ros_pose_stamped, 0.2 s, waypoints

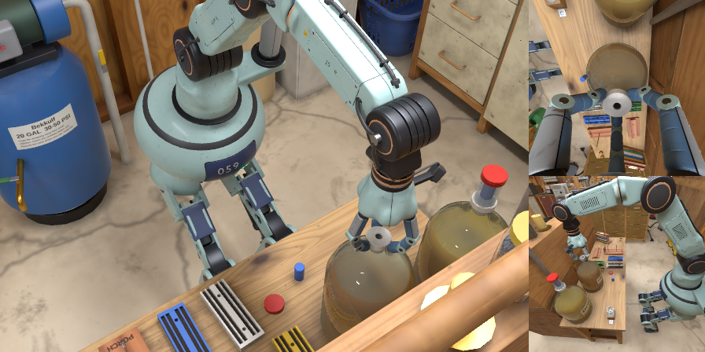R 550 -19 279, 0 0 -100, 81 -59 0, 34, tips 0 -25 145, 22 13 145, -21 12 145. Base. Camera 939 -483 1094, -56 35 -75, 55 84 -1
pose: {position: {x: 0.5503, y: -0.0192, z: 0.2791}, orientation: {x: 0.892, y: 0.452, z: 0.000, w: 0.001}}
gripper: {position: 0.0336}
thumb: {thumb_x: 0.0000, thumb_y: -0.0248, thumb_z: 0.1453}
index: {index_x: 0.0215, index_y: 0.0126, index_z: 0.1454}
middle: {middle_x: -0.0214, middle_y: 0.0122, middle_z: 0.1452}
base: {forward: 0.0000, left: 0.0000, turn_left: 0.000}

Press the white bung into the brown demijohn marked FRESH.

pose: {position: {x: 0.5502, y: -0.0192, z: 0.2651}, orientation: {x: 0.892, y: 0.452, z: -0.003, w: 0.000}}
gripper: {position: 0.0184}
thumb: {thumb_x: 0.0000, thumb_y: 0.0082, thumb_z: 0.1263}
index: {index_x: -0.0175, index_y: -0.0104, index_z: 0.1144}
middle: {middle_x: 0.0176, middle_y: -0.0098, middle_z: 0.1142}
base: {forward: -0.0001, left: 0.0001, turn_left: 0.000}
